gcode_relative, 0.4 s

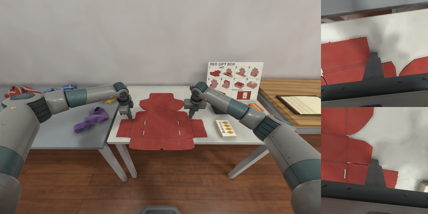R 696 -206 814, 15 0 -99, 0 -100 1, 0. L 690 216 813, 15 0 -99, 99 0 15, 0. Base. Head 0 43. Camera 139 0 1436, 72 0 -69, 1 -100 0

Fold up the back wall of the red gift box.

T1 G91 G1 X-36.8 Y5.6 Z1.5 A0.2 B0.0 C-0.3 S0.0
T2 G91 G1 X-35.1 Y5.2 Z2.0
